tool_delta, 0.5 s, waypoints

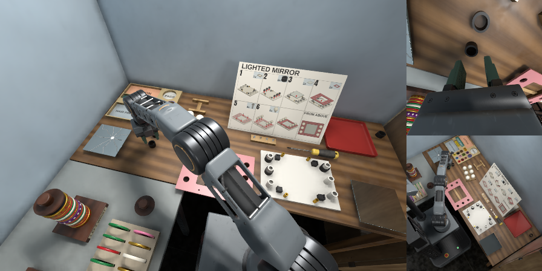R -221 610 462, 1 100 -1, 91 0 42, 39. Base. Head 11 52. Camera 1462, 0 79 61, 100 0 0

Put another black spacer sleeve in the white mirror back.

R506494518501500501500 B500500500
